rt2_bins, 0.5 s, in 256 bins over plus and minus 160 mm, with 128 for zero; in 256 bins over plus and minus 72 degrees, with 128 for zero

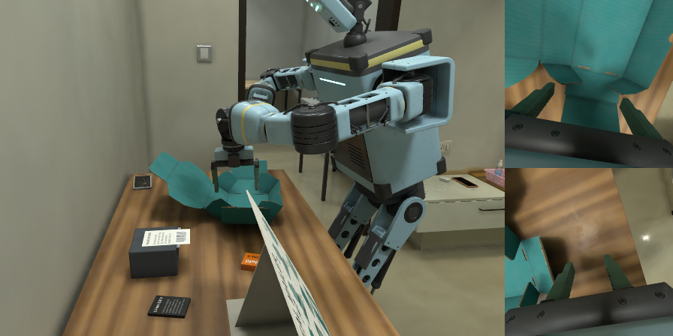R 329 -312 877, 17 -4 -98, -27 -96 -1, 50. L 467 70 907, -7 2 -100, -96 27 8, 110. Base. Camera 718 1097 1333, -26 -91 -33, -96 27 2

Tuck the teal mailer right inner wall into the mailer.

0 129 135 125 128 128 127 140 133 126 111 129 130 127 0 128 128 128
